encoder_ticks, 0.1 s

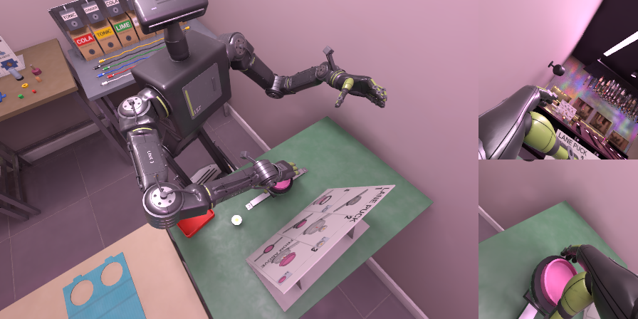R joints 89 31 -107 101 97 -38 -19, 433 -5 65, 0 -2 -100, 12 99 -2, 96, tips 15 -20 119, 21 114 120, 4 114 121, -13 115 117, -28 112 96. L joints 21 30 7 112 78 -36 41, 546 223 351, 40 -92 0, -85 -37 -38, 96, tips 15 12 123, 21 -106 124, 4 -106 125, -13 -107 122, -28 -104 102. Torso joints 459. Base. Camera 627 -401 870, -38 39 -83, 78 63 -6
3065,2401,835,3200,3153,1610,1832,96,15,-20,119,21,114,120,4,114,121,-13,115,117,-28,112,96,2291,2394,2124,3320,2936,1635,2517,96,15,12,123,21,-106,124,4,-106,125,-13,-107,122,-28,-104,102,459,0,0,2048

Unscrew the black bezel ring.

3119,2396,759,3263,2954,1677,2184,96,15,-20,119,21,115,119,4,115,121,-13,115,117,-28,113,96,2290,2394,2124,3319,2936,1635,2515,96,15,12,123,21,-106,124,4,-106,125,-13,-107,122,-28,-104,102,459,0,0,2048
